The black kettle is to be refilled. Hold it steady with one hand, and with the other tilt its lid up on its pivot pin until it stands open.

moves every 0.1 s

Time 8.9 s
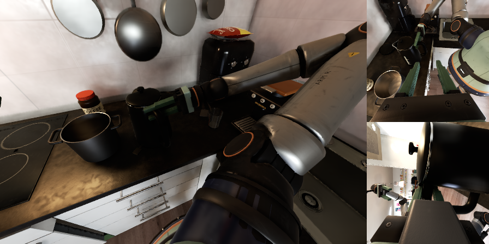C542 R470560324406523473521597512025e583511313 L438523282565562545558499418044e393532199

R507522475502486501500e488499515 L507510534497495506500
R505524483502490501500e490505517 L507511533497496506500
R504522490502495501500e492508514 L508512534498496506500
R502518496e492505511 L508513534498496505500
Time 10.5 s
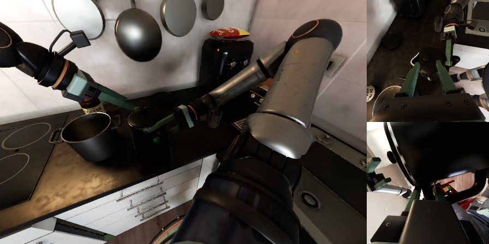C542 R472575317416520450537589474033e569512330 L457552331547575546567503426044e415531237

R500515505484503487500 L505510508
R501515504486503487500 L502505505
R501516504488503488500 L501502503499500500500
R502516504490504488500
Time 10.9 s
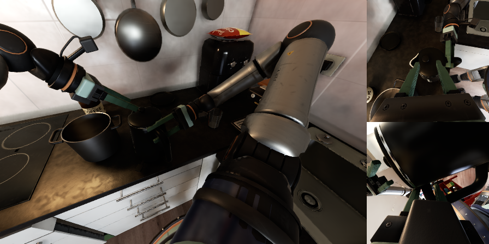C542 R472574317417518447540586467035e567513331 L458554332547575546567503426044e416532239

hold
hold
L499501502
hold
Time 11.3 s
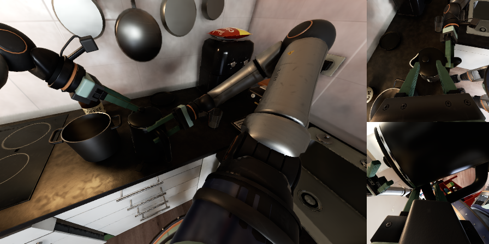C542 R472574317417519448540586467035e567513331 L458554332547575546567503426044e416531239

hold
L499501503
L498502504
hold
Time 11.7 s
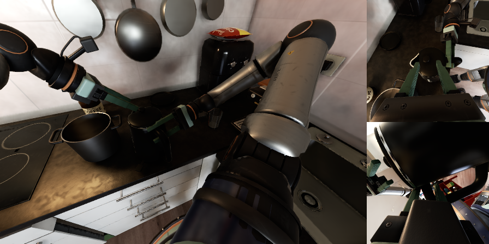C542 R472575317417519448540586467035e567513331 L457554332547575546567503426044e416532239

hold
hold
R501516505 L501506506
R501517505 L503511510
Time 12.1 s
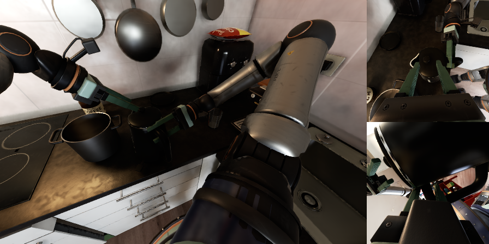C542 R472575317417519448540586467035e567513331 L458556334547575546567503426044e417532239

R500518505 L504515513
R500519506 L505515513500501500500
R500519506492503488500 L505515512
L505514510500500500500
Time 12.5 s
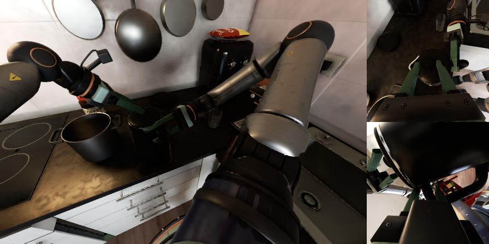C542 R471575317417518448540586467035e567513332 L460561338548575546567503425044e420535243

L505512509
L504510508
L501506506
L499503504
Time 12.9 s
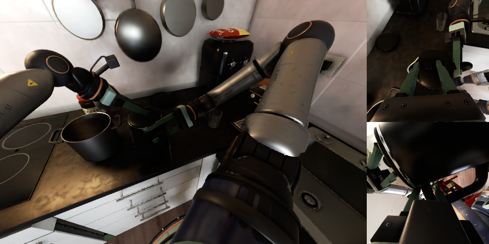C542 R471575317417518448540586467035e567513332 L462564340547575546567503426044e422537245

hold
L499502503500500500460
L499502502500500500460
L498502502499500500460
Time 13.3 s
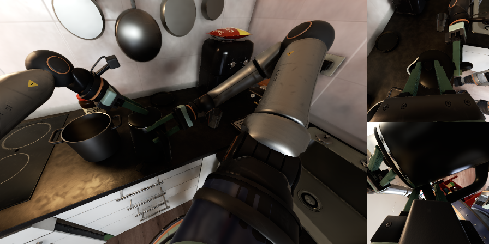C542 R471575317417518448540586467035e567513332 L462564339547575546567504426030e422537244

L498501503499500500466
L499501503
hold
L500499502
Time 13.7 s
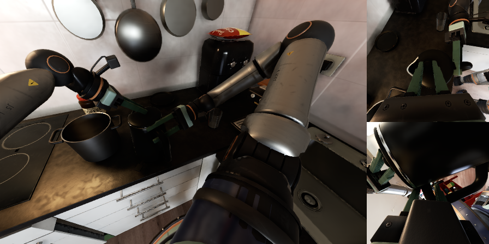C542 R471575318417518448540586467035e567513331 L462564339547575546567503426023e422537245

L503495501
L506490500
L509487498
L512484496
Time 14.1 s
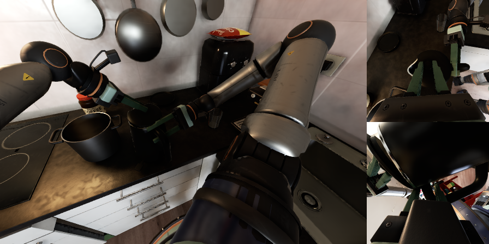C542 R471575318416519448540585467035e568513331 L463561339545576547568505426023e422534244

L513491496
L513494496500504499500
L513496496504507503500
L512498496507510506500
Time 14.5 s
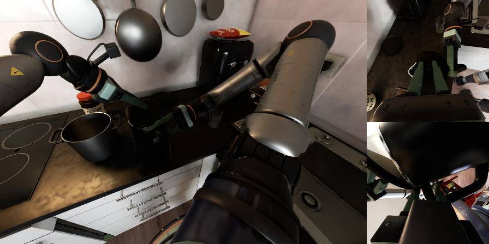C542 R471575318416519448540585466035e568513331 L465557337544575550565512425022e421532242

L511498496508513508500
L509499496508514509500
L507499496509514510500
R501518505493502490500 L505499495510513510500
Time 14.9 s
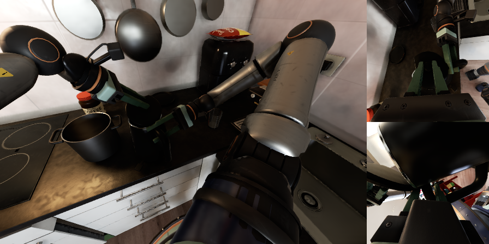C542 R471575318416519448540585467035e567513331 L468554335542573554549532419022e418531240

R501517504495501491500 L503499495510513511500
R501515504499500494500 L502499495510513511500
R501512503504499497500 L502500495510513511500
R501508502508498500500 L502500495510512512500
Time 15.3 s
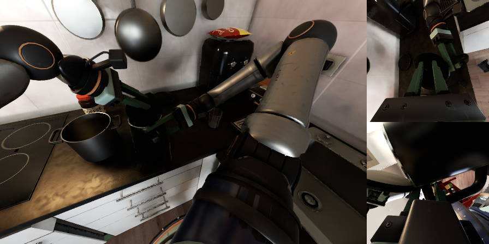C542 R471574318417520449538588473033e568513331 L470552332541570558530550419022e415531237

R501505501511497503500 L503500494510512512500
R501503500512496504500 L504500493511512512500
R501502500512496505500e497497500 L505500492511512512500
R502502499512496506500 L506501492511512512500
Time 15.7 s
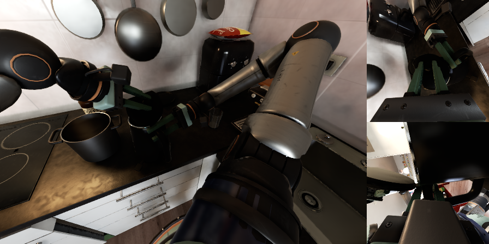C542 R471575317417521448529595493027e570513329 L473550328540566563508566425022e412530233

R502501499511496505500e496496500 L506502491510512512500
R502501500510497504500e494494499 L507503491510512512500
R502501500507498502500 L507504492509511511500
R501501500503499501500e496496500 L505504493507509509500
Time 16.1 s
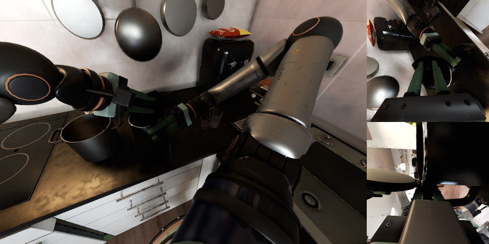C542 R472575317417523448523597507024e569511329 L476550325541562567487576437022e410531231

Re496497501 L504505494505506507500
L503505496502504505510
R501501500500500499500 L501505498500502503508
hold
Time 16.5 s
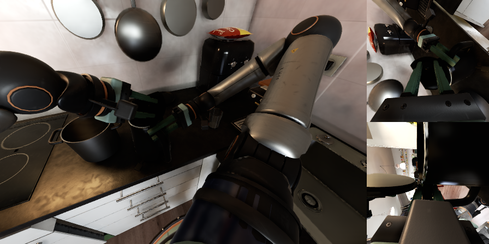C542 R472575317418523448522597507024e568511329 L477551323540562567480578440030e409531230

L500501500
L498498498500500500508
L495493493
L490488487
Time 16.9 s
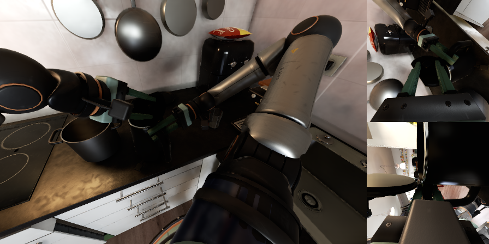C542 R472575317418523448522597507024e568511329 L476549321540562567480578440038e408531229

L486483480
L481482474
L475484470
L472488469
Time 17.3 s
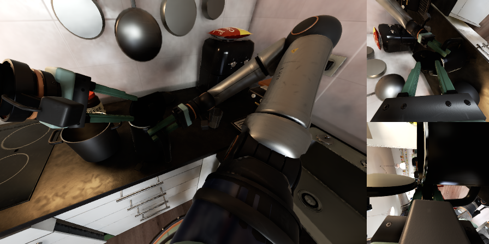C542 R472575317418523448522597508024e568511329 L466542310540562568480578441038e401529219

L475491472
L480494478
L485496485
L492498492
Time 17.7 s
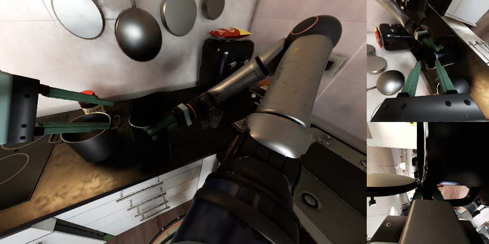C542 R472575317418523448522597508024e568511329 L458539301540562568480578441038e396531208

L497500497
hold
hold
L500500500
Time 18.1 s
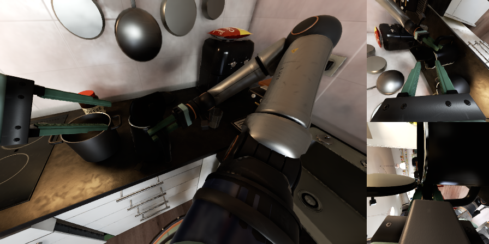C542 R472575317418523448522597508024e568511329 L458539301540562567480578440038e396531208

hold
L501499499
L501499498
hold
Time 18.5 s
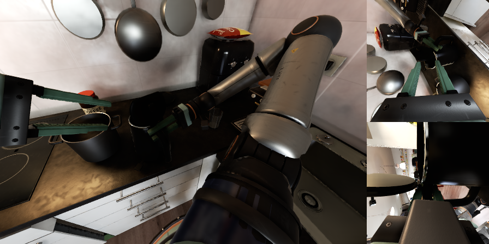C542 R472575317418523448522597508024e568511329 L458539300540562567480578440038e396531207

hold
R500493501500501500500
R500485502500503501500
R498477504500506504500
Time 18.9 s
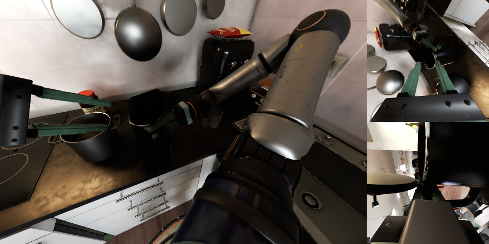C542 R472572317416523451524597505024e568509327 L458539300540562567480578440038e396531207

R497474507503509508500
R495475512505513510500
R493478518505516511500
R492481523504516510500
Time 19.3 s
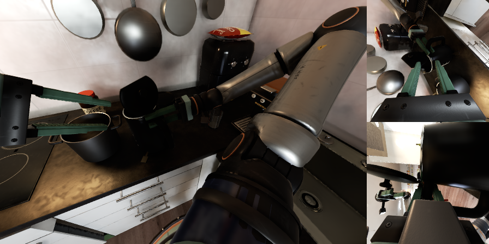C542 R469563324406514470513599504025e575508320 L458539300540562567480578440038e396531207

R491483526503516508500
R490486531503517506500
R489487535502517506500
R489489539502516504500
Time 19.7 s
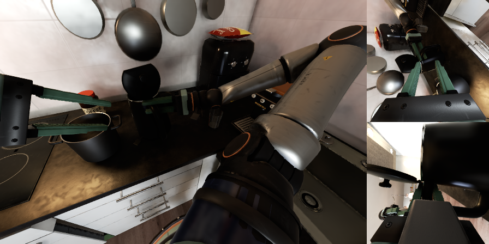C542 R465559338400508495508600502025e581514320 L458539300540562567480578440038e396531207

R489491542503515503500
R489492543503514502500
R489492544503514502500
R489493544504514502500e498526515
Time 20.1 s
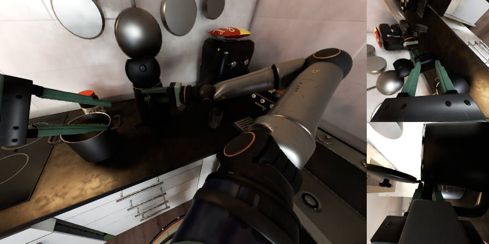C542 R460558357402508517508600500025e582525325 L458539300540562567480578440038e396531207

R490493543504513502500
R491494543503513501500
R492494543503513501500
R493495543504512501500
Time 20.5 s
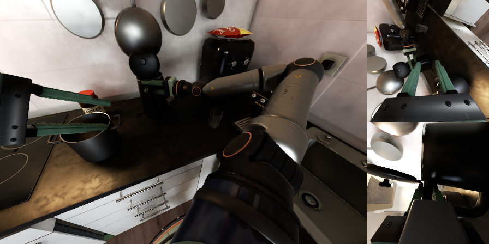C542 R456558375407508535508600497025e578531332 L458539300540562567480578440038e396531207

R494494545505512501500
R495495545505512501500
R496495543504511501500
R497495541504511500500
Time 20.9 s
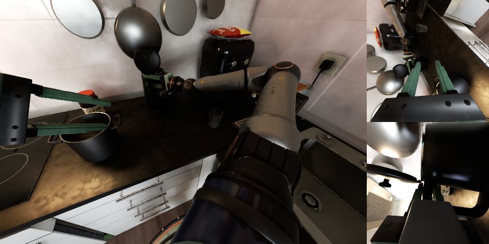C542 R454559394413508550506600496025e571535338 L458539300540562567480578440038e396531207

R498495540504510500500e479492511
R498496540504509500500e476485510
R497496541505509499500e474487510
R497497540505509499500e472489510
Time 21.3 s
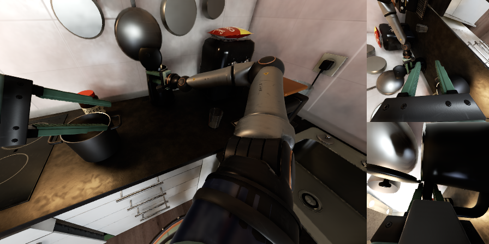C542 R453561412421508561506600496025e561533342 L458539300540562567480578440038e396531207

R497497536504507499500e473489508
R498498527504505499500e478493506
R498498518504503499500e484498505
R499496509e491500503
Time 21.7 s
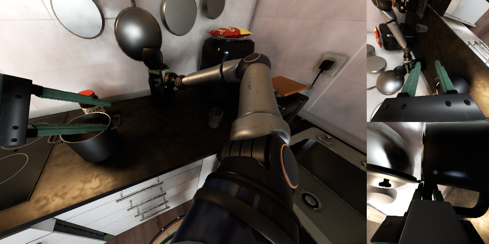C542 R452563422425508565506600495025e553532345 L458539300540562567480578440038e396531207

R499494503e496499501
Re498498500
R500493499505501499500
hold
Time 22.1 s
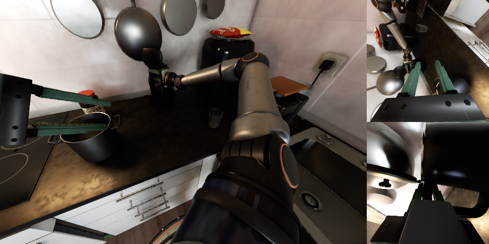C542 R452563423425507566506600496025e551531346 L458539300540562567480578440038e396531207

hold
R500494499504499499500
hold
R500495500504501499500
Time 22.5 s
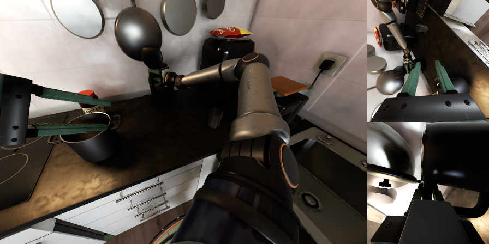C542 R452563423425507566507600497025e552531346 L458539300540562567480578440038e396531207

R499497501504503500500
R497499503505505501500
R497502505505507502500
R497504506504508502500
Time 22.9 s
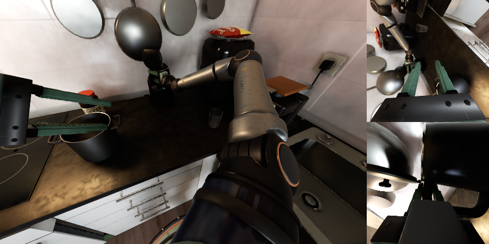C542 R451565425431504572504600498025e546530347 L458539300540562567480578440038e396531207

R497503505504507502500
R497502504504506501500
R498502503502505500500
R500503501501503500500
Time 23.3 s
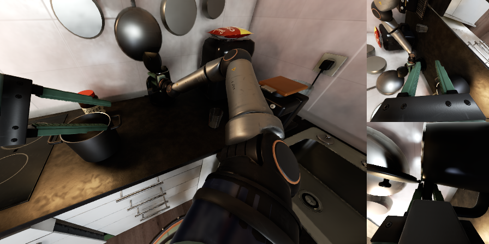C542 R450569427437503578502600497025e539529348 L458539300540562567480578440038e396531207

R500503499500501501500
R501503499499501502500
R500504499499500501500
hold
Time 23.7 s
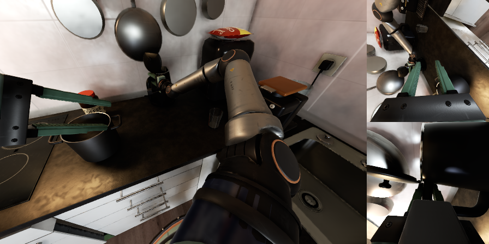C542 R449569428438502578499600496024e538530348 L458539300540562567480578440038e396531207

hold
R500498500503500499500
hold
hold
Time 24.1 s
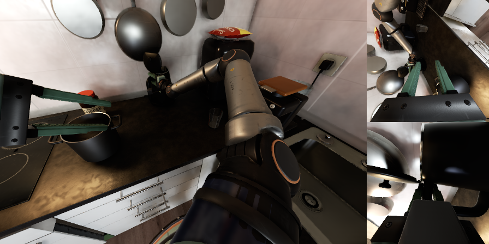C542 R449569427438502578499600496024e538530348 L458539300540562567480578440038e396531207

hold
hold
hold
hold
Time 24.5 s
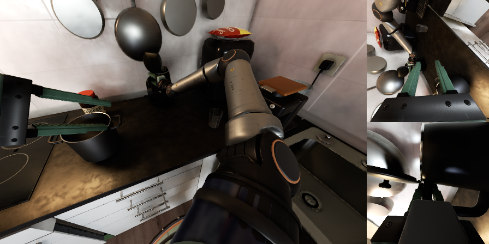C542 R449569427438502578499600496024e538530348 L458539300540562567480578440038e396531207

hold
hold
R500500499500500500510
R500500499500500500506
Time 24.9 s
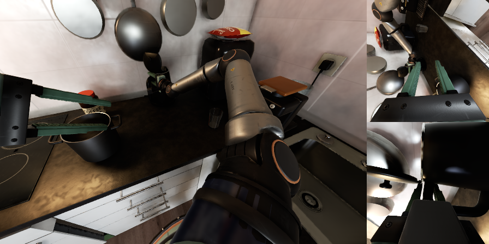C542 R449569427438503578499600495033e538530348 L458539300540562567480578440038e396531207

hold
R500501500
R500502499500500500510
R499503497
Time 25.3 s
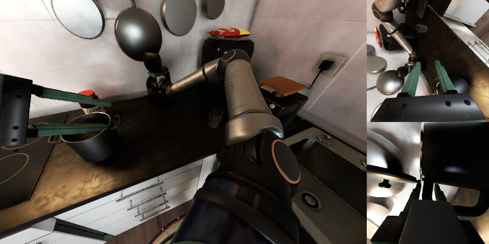C542 R449569427438503578499600496039e538530348 L458539300540562567480578440038e396531207

R499502495500500500512
R501499493
R505499492
R509500489
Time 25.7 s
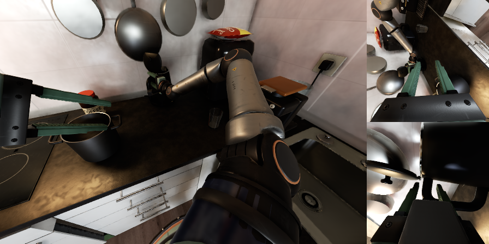C542 R451569424438502578499600496047e539529348 L458539300540562567480578440038e396531207

R513499484
R518498478
R521497473
R522497470
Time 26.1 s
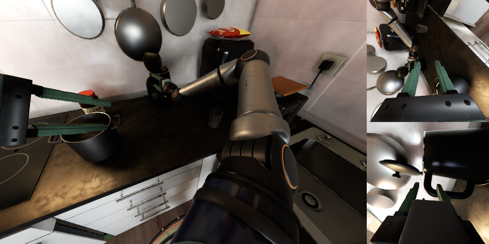C542 R459569414438503578499600496047e551529346 L458539300540562567480578440038e396531207

R519497471
R514497478e527512492
R508498486e516510495
hold
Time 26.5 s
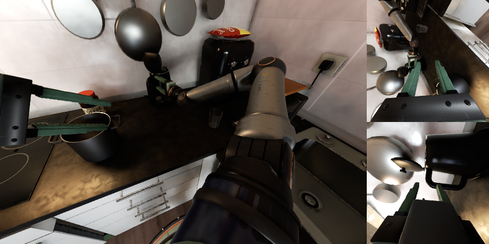C542 R464568405438503578499600496047e562533343 L458539300540562567480578440038e396531207

R501500498
hold
hold
hold
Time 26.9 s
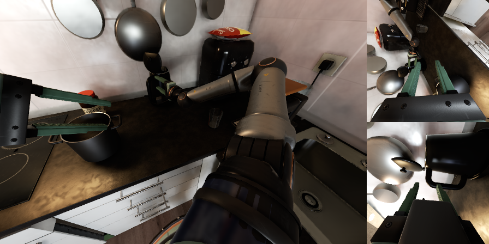C542 R464568405438503578499600496047e563534342 L458539300540562567480578440038e396531207

hold
hold
hold
hold
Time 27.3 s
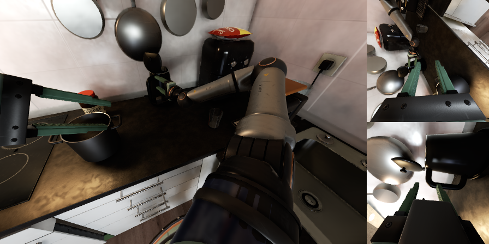C542 R464568405438503578499600496047e563534342 L458539300540562567480578440038e396531207

hold
hold
hold
hold
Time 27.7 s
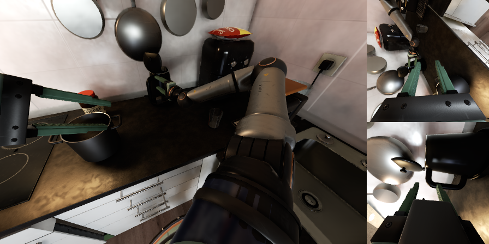C542 R464568405438503578499600496047e563534342 L458539300540562567480578440038e396531207

hold
hold
hold
hold
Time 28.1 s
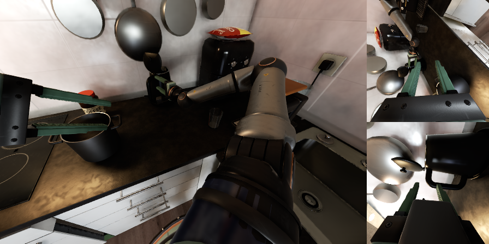C542 R464568405438503578499600496047e563534342 L458539300540562567480578440038e396531207

done
